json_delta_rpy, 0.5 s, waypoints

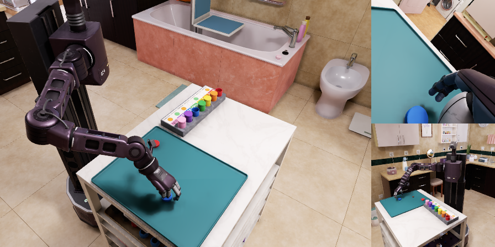R 460 -487 47, 0 0 -100, 92 -38 0, 57, tips 12 5 104, 20 74 106, 5 73 105, -8 34 55, -18 33 50. Base. Camera 559 -996 823, -6 74 -67, 100 9 1

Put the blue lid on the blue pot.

{"arm": {"position": {"x": 0.4, "y": 1.4, "z": -2.9}, "grip": 0.67, "thumb": {"thumb_x": 0.0, "thumb_y": 3.0, "thumb_z": 0.0}, "index": {"index_x": 0.0, "index_y": -1.9, "index_z": 0.0}, "middle": {"middle_x": 0.0, "middle_y": -2.5, "middle_z": 0.0}, "ring": {"ring_x": 0.0, "ring_y": 0.1, "ring_z": 0.0}, "little": {"little_x": 0.2, "little_y": -0.1, "little_z": 0.0}}, "base": {"forward": -0.1, "left": 0.1, "turn_left": 0.0}}
